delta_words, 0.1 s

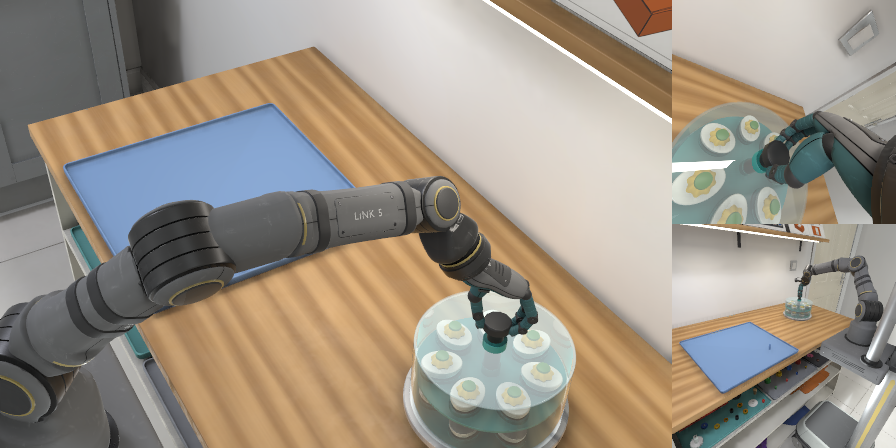R 211 855 830, -1 100 1, 98 1 -19, 28, tips 11 19 104, 20 60 105, 6 60 105. Base. Camera 1021, 0 64 77, 100 0 0

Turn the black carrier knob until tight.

R right 1 cw 31 tipright 1 close 15t507537483i497479493m498480491 B500500500
